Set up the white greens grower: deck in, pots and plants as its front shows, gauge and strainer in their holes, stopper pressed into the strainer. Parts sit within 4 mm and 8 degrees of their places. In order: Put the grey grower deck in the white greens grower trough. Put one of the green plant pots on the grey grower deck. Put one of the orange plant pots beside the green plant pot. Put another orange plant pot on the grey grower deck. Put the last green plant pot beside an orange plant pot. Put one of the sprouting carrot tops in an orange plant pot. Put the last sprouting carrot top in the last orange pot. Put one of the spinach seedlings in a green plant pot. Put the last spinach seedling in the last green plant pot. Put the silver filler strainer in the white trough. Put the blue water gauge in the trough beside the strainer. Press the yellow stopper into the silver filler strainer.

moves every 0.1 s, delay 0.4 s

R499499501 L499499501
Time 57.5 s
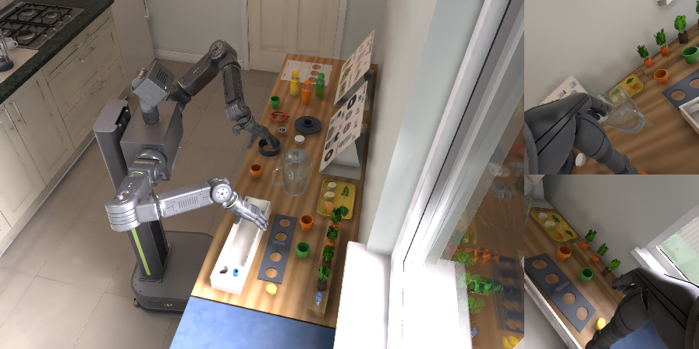C546 R491799483500600500600500492081t513490603i518589604m503590605r489590602l476588586e397753458 L500800581500600500400500508080t513510603i518411604m503410605r489410602l476412586e460736655

hold
Li501500500r500509501l500502501
Lm501500500r500536496l502520506
Li502500500m502500500r502553473l505545497
Lr502543457l506551473
Lr502519463l503531461
Ll501509472
Ll500500487
Lr500499496l501500495
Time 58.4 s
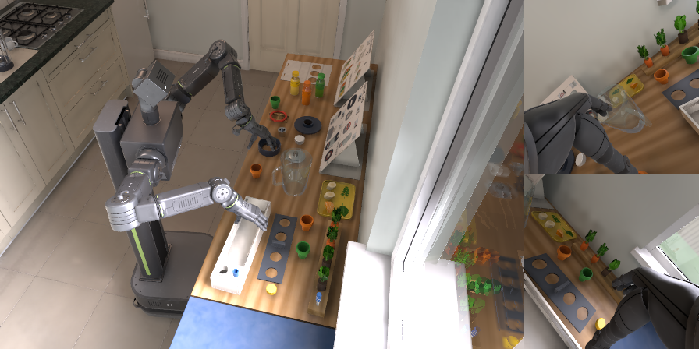C546 R491799483500600500600500492081t513490603i518589604m503590605r489590602l476588586e397753458 L500800581500600500400500508080t513510603i519411604m505410605r490458586l480448589e460736655

B503495495
B509484482
B516470466
L501501494 B521460455
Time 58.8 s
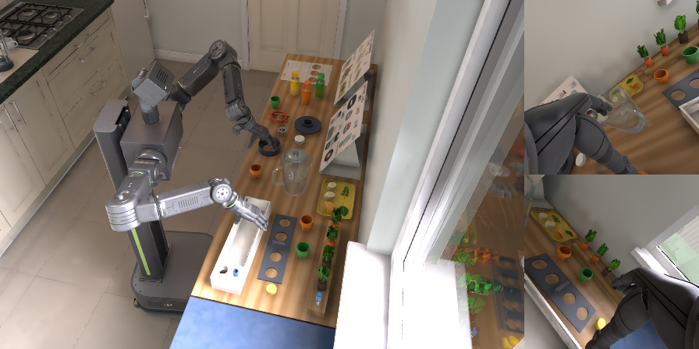C546 R491799483500600500600500492081t513490603i518589604m503590605r489590602l476588586e397753458 L500800581500600500400500508080t513511603i520411604m505410605r491467559l482468552e460736655

B522459454
B518466461
B511480477
hold
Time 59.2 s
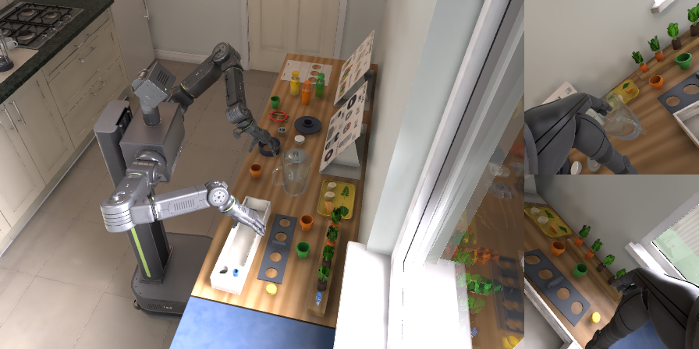C546 R488798469500600499599500485081t513490603i518589604m503590605r489590602l476588586e391753446 L503800567500600500401500515080t513511603i520411604m505410605r491466556l482468550e471736637

hold
hold
hold
hold
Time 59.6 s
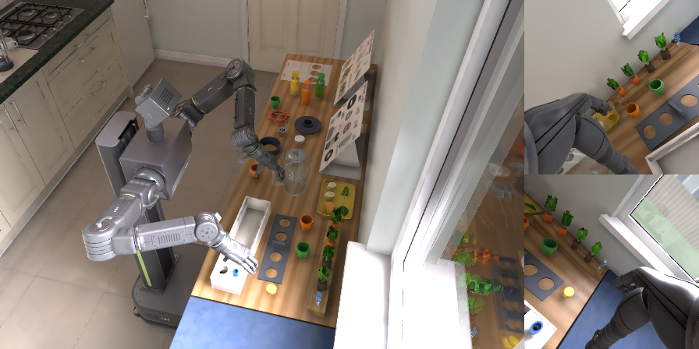C546 R482800443500600501597500476081t513490603i518589604m503590605r489590602l476588586e385753435 L507800538500600501403499524080t513511603i520411604m505410605r491466556l482468550e479736621

hold
R498499501
hold
hold
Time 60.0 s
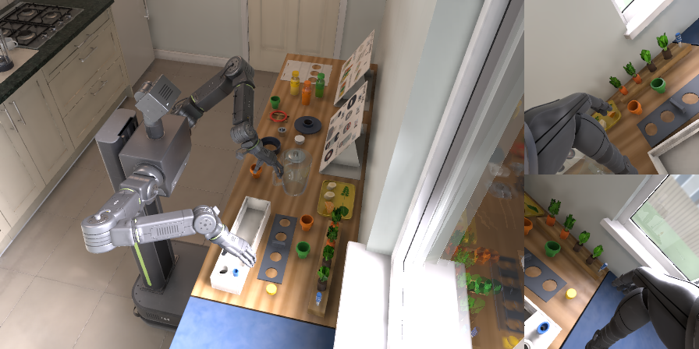C546 R482799447500600500597500476081t513490603i518589604m503590605r489590602l476588586e385753436 L506800542500600500403500524080t513511603i520411604m505410605r491466556l482468550e479736620

hold
hold
L500504496500504500500t500497501i500505501m500503500
L501509494500509500500t500492501i500511501m500508500
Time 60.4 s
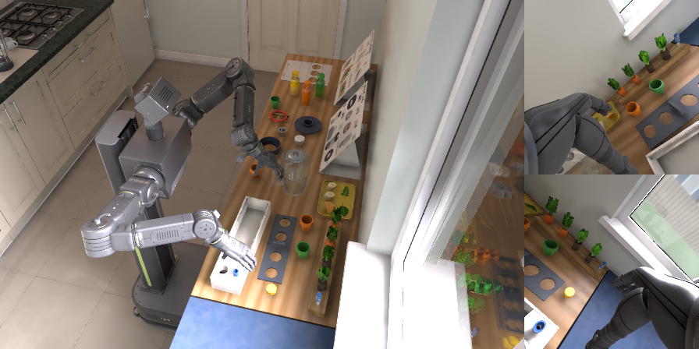C546 R482799446500600500597500476081t513490603i518589604m503590605r489590602l476588586e385753436 L506800541500600500403500524080t513511603i520411604m505410605r491466556l482468550e479736621

L503516489500515500500t500488501i500514501m500512500
L504521485500519500500t500488500i500512500m500512500
L505525481499523500500t500489500i500511500m500512500
L505526479499525500500t500488500i500511500m500512500
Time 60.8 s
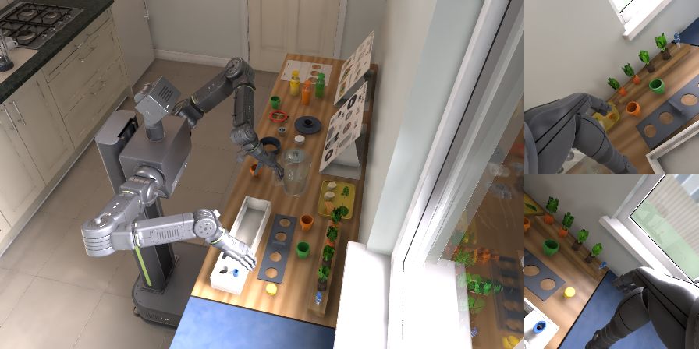C546 R482799446500600500597500476081t513490603i518589604m503590605r489590602l476588586e385753436 L506801540500600501403500526080t513509604i520415605m505412605r491466556l482468550e479737620

L505526479499526500500t500486500i500511500m500512500e514522493
L505526480499526499500t500488500i500505500m500512500e513521492
L505526481499526499500t500491500i500506500m500505500
L505526480499526500500t500497500m500505500
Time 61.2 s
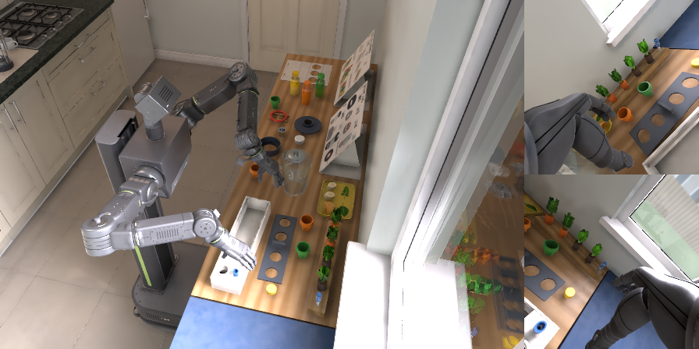C546 R482799446500600500597500476081t513490603i518589604m503590605r489590602l476588586e385753436 L508808535500600501411499546052t513494605i520431606m505428605r491466556l482468550e484743619

L505525480499526500500t500497499i500503499m500503499
L505525480499526500500t501484495i499509497m500510497r500500498l500499498
L505524481499526499500t500495499i500503499m500502499r500500499l500499500
L505525481499525500500t501489497i499506499m500504499r500500498l500500498
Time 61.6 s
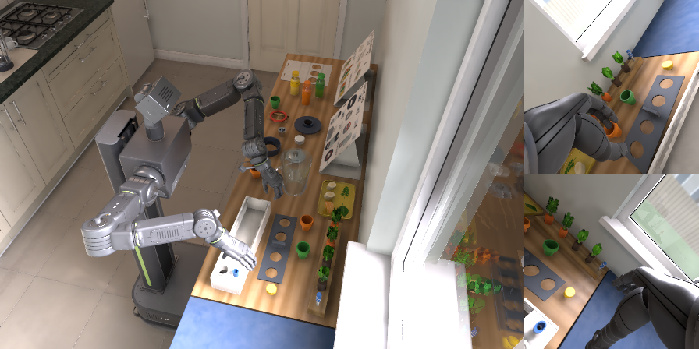C546 R482799446500600500597500476081t513490603i518589604m503590605r489590602l476588586e385753436 L510816528500600501428500569028t513480605i520440606m505440605r491466556l482468550e488750616

L504525481499525500500t499508503i501495502m500496502r500500501l500500501
L505525481500526500500t499508502
L505525480500526499500
L505525480499526499500i500499500
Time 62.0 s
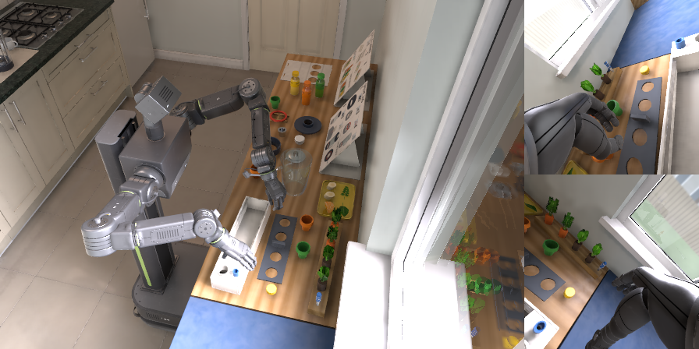C546 R482799446500600500597500476081t513490603i518589604m503590605r489590602l476588586e385753436 L512825521500600501451499587012t513471602i519447604m505446604r492466555l482467549e492759612

L505526480499526499500
L505526480499526500500
L505526480500525500500
L504525481499524500500
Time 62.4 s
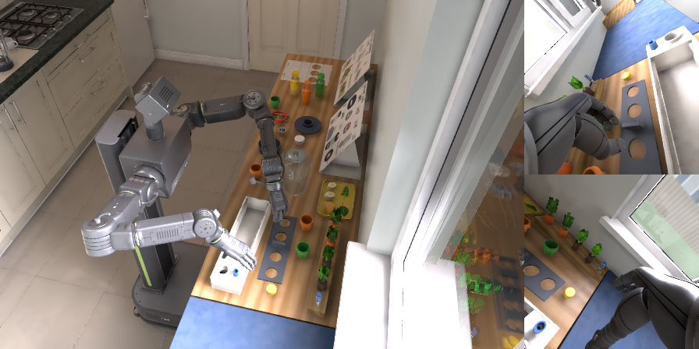C546 R482799446500600500597500476081t513490603i518589604m503590605r489590602l476588586e385753436 L514833515500600501478499598023t512478604i520442606m505443605r492466556l482467550e495771607

L504521484499520499500
L502517488499515499500
L501510493499509499500
hold
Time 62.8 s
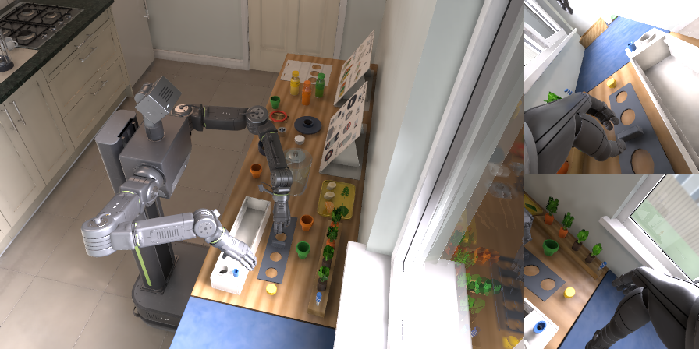C546 R482799446500600500597500476081t513490603i518589604m503590605r489590602l476588586e385753436 L516842507499600501507499600023t512478604i520443605m505443605r492466556l482467550e495785598

hold
hold
hold
hold
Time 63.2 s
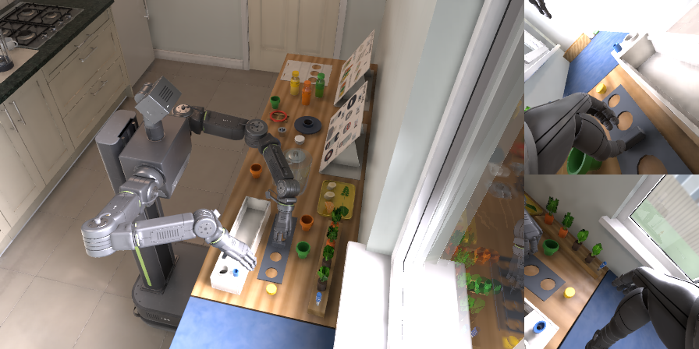C546 R482799446500600500597500476081t513490603i518589604m503590605r489590602l476588586e385753436 L517847503500600500523500597023t512478604i520443605m505443605r492466556l482467550e494791592

hold
L499498502
L498498503
hold
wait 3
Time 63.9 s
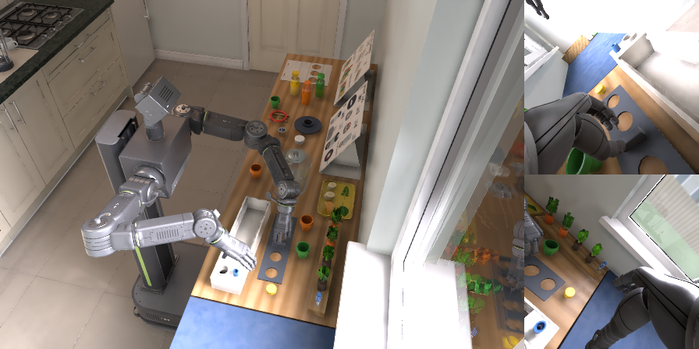C546 R482799446500600500597500476081t513490603i518589604m503590605r489590602l476588586e385753436 L517847503500600500524500597023t512478604i520443605m505443605r492466556l482467550e494791592

L499506501t501498500i500501500m500501500e499501497
L499513502t501493499i500504499m500504499r500500499l500500499
L499520502t500498500i500501500m500501500l501500500
L500522502501500500500t500494499i500503500m500503499r500500499l500500499
L499522502t500502500i500500501m500500501r500500501l500500501
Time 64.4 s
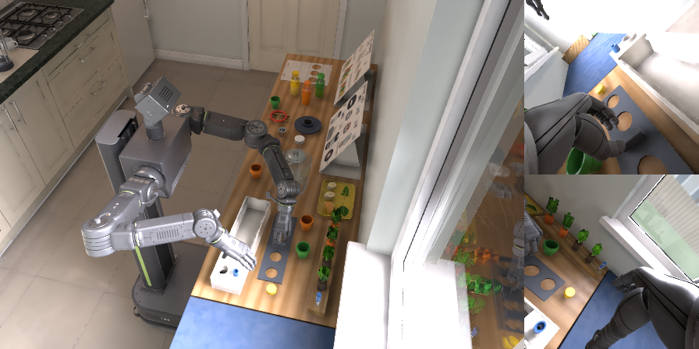C546 R482799446500600500597500476081t513490603i518589604m503590605r489590602l476588586e385753436 L517847503500600500524500597023t512478604i520443605m505443605r492466556l482467550e494791592

L499519501t500500501i500502500m500502500
L499513501t500499501i500505500m500504500
L499508501t500497501i500506500m500505500
Lt500495500i500506500m500505500
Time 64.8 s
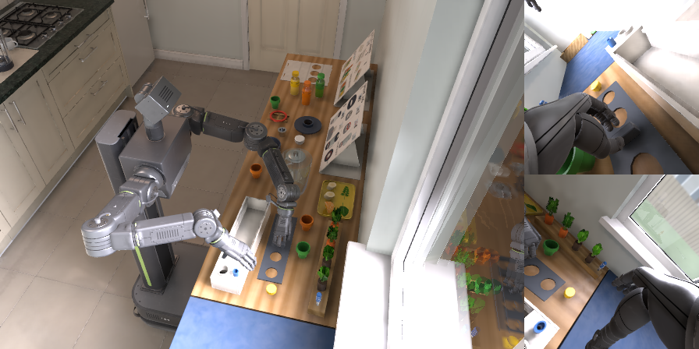C546 R482799446500600500597500476081t513490603i518589604m503590605r489590602l476588586e385753436 L517854504500600501524499597015t513473604i520446605m505446605r492466555l482467550e493794591

Lt500497499i500502499m500501499r500500499
L499501502t501491497i499504498m500503498r500500498l500500499
Lt501486495i498506497m500505497r500500497l501500498
Lt501484494i498508497m500506497
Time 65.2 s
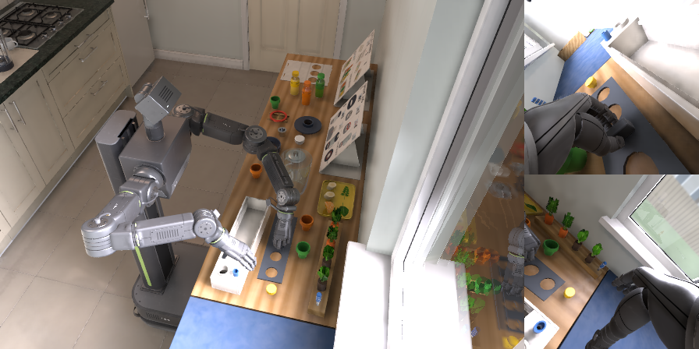C546 R482799446500600500597500476081t513490603i518589604m503590605r489590602l476588586e385753436 L517858503500600501524499597011t513473605i520450606m505449606r492466556l482467551e493797590

Lr500500498l501500498
Lt502486495m499506498r500500498l501500498
Lr500500498
Lr500500498l500500498
hold
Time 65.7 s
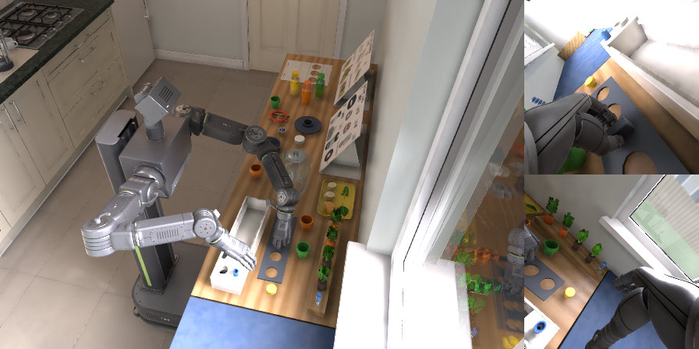C546 R482799446500600500597500476081t513490603i518589604m503590605r489590602l476588586e385753436 L517858504500600501524499597009t513471604i520450605m506449605r492466552l483467548e493797590

L499495501r500500498l500500498
L499486501
L500472501m500507497r500499498l500500498
L499458501e504475505
L497447502499501500500e505470506
L494441502e504465508
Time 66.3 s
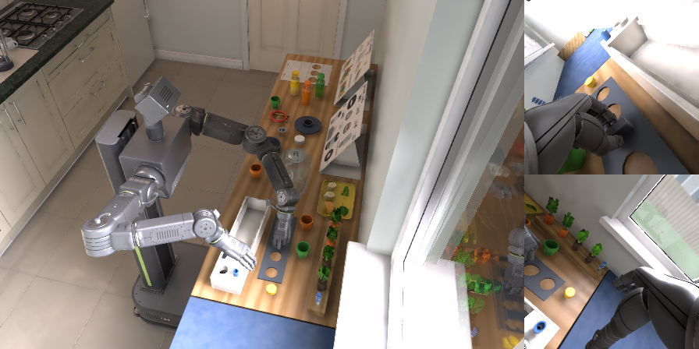C546 R482799446500600500597500476081t513490603i518589604m503590605r489590602l476588586e385753436 L517857504500600501524499597009t513471604i520450605m505449605r492467550l482467545e493796590

L485445505500501500500t501486495r500499499l500499499
L470455509500502500500
L455470513
L444484515500503501500e502478526
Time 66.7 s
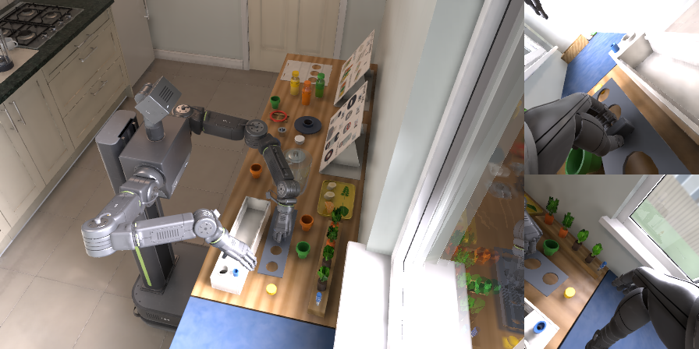C546 R482799446500600500597500476081t513490603i518589604m503590605r489590602l476588586e385753436 L517842504500600500524500597009t513472604i520450605m505450605r492466548l482467544e494787593

L440497516500503501500
L441507516500503501500
L449512514
L460513511500502501500
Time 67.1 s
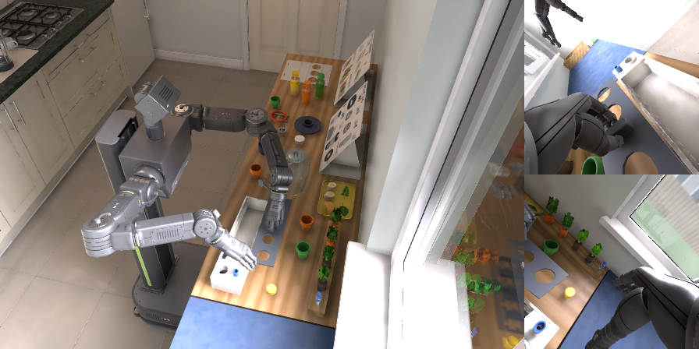C546 R482799446500600500597500476081t513490603i518589604m503590605r489590602l476588586e385753436 L505831506501600500526500597009t513471604i520450605m505450605r492465548l482466543e496778600

L473510508
L484505505
hold
L497500502
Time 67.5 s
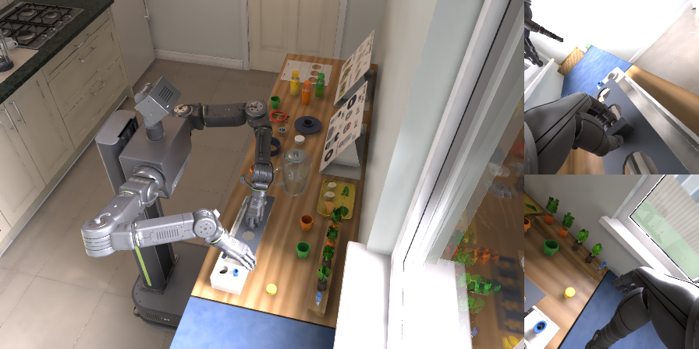C546 R482799446500600500597500476081t513490603i518589604m503590605r489590602l476588586e385753436 L488833511501600500528500596009t513471604i520450605m505450605r492465548l482466543e496774605

hold
hold
hold
L499501501499500497500
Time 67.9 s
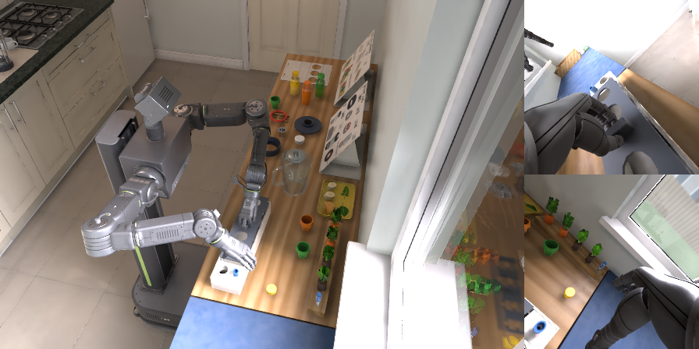C546 R482799446500600500597500476081t513490603i518589604m503590605r489590602l476588586e385753436 L484835511500600500529500596009t513471604i520450605m505450605r492465548l482466543e496774605

L498503501497500494500
L498505501496500492500e499491500
L498505501496500492500e499491499
L498507501497500494500e499494497
L498508501
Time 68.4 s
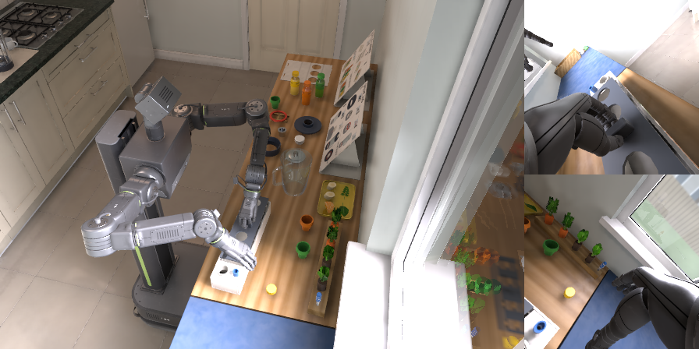C546 R482799446500600500597500476081t513490603i518589604m503590605r489590602l476588586e385753436 L484836511504600499529500596009t513471604i520450605m505450605r492465548l482466543e496774605

L497506502
L496504502500500500500
L498504502502500505500
L500506501503500510500t501489497i500506499m499505498r500499499l500499500
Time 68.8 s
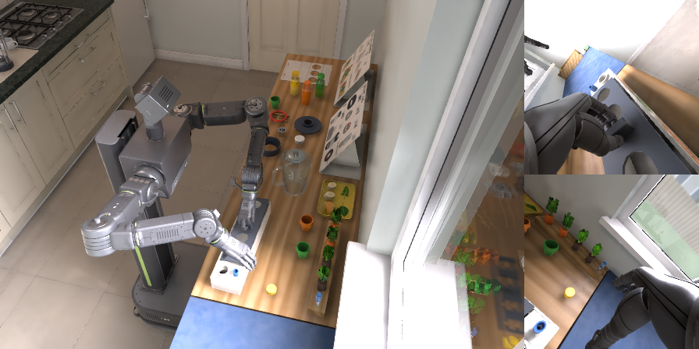C546 R482799446500600500597500476081t513490603i518589604m503590605r489590602l476588586e385753436 L484838511510599496529501596009t513471604i520450605m505450605r492465548l482466543e495772605

L502506500503500510500t500496499i500502499m500502499r500499500
L502506500t500501500i500499500m500499500r500501500l500501500
Lt500501500m500499500r500501500l500501500
Lt500501500i499498500m500498500
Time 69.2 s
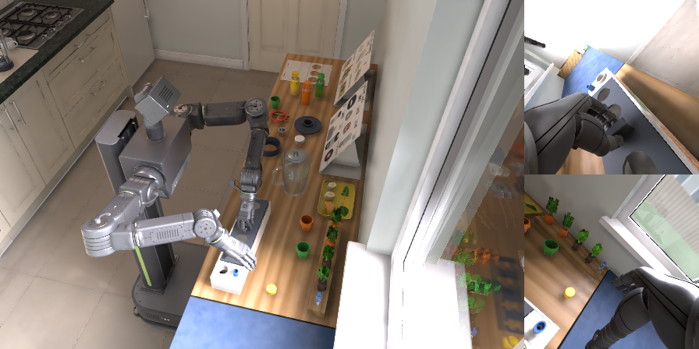C546 R482799446500600500597500476081t513490603i518589604m503590605r489590602l476588586e385753436 L484840511506600497529501596009t513472604i520450605m505449605r492464547l482466543e495774605

Lt500502500i500497500m500497500
Lt500503500i500496500m500497500
hold
Lt500502500r500500501l501501502
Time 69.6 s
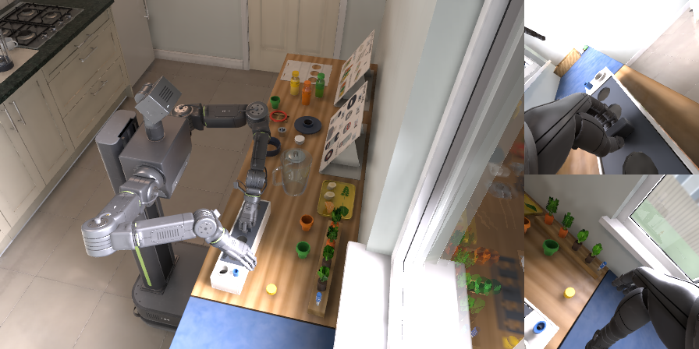C546 R482799446500600500597500476081t513490603i518589604m503590605r489590602l476588586e385753436 L484842511500600499529501596013t513474605i520448605m505448605r492465547l481466543e496777605

L499493501m500499500r500501505l501501504
L499483502r500501504
L501473510500498500500t500505500i500496500m500495500e499484512
L503468526500495500500t500510500i500490500m500490500r500500502l500500503e498478528
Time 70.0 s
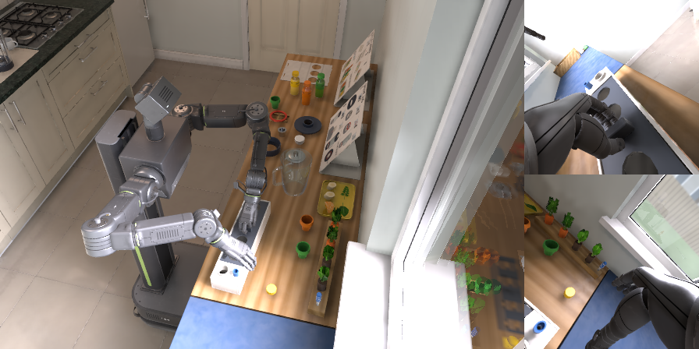C546 R482799446500600500597500476081t513490603i518589604m503590605r489590602l476588586e385753436 L484842511500600499529501596019t512477605i520444605m505445605r492465547l482466543e496777605

L506473543500490500500t500515500i500485500m500485500l500500503e495474544
L508484559500487500500t500517500i500483500m500483500e492480558
L510495568500484500500t500514500i500487500m500487500r500500502e487485567
L511500572500483500500l500500501e482491572
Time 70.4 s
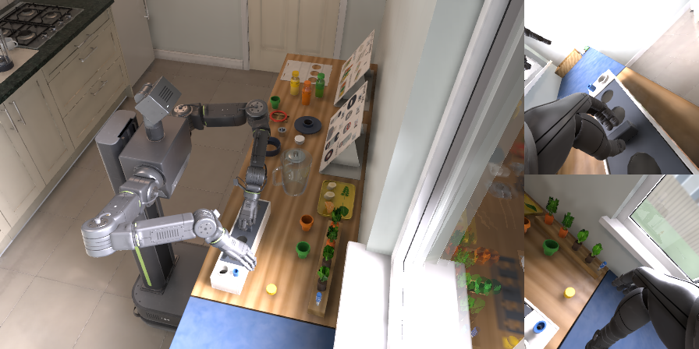C546 R482799446500600500597500476081t513490603i518589604m503590605r489590602l476588586e385753436 L485835514500600499527501596029t512481605i520440606m505440605r492466552l482467547e495773608

L511502573500482501500e477497572
L510503574501481501500r499500501e471501573
L510503574501481501500e465506572
L510504574501480500500r500500501e459511569
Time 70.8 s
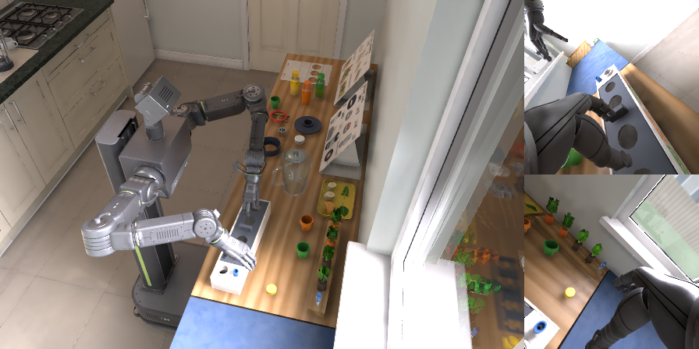C546 R482799446500600500597500476081t513490603i518589604m503590605r489590602l476588586e385753436 L488831533501600498511502599064t512499605i520422606m505422605r492466554l482467550e492767628

L510504574501480500500e453516566
L511504574501480500500e447519562
L511504574501480501500e442522557
L511504574501479501500
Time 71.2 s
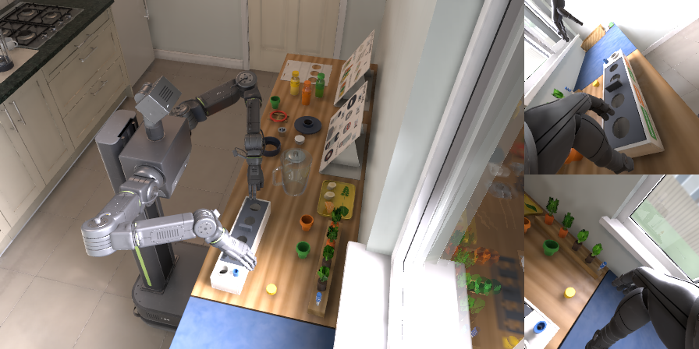C546 R482799446500600500597500476081t513490603i518589604m503590605r489590602l476588586e385753436 L491832557500600498490502599066t512500605i520422606m505422605r491466555l482467550e481768652

L510504574501478501500
L510504574501478500500
L510504574501478500500
L511504574501478500500
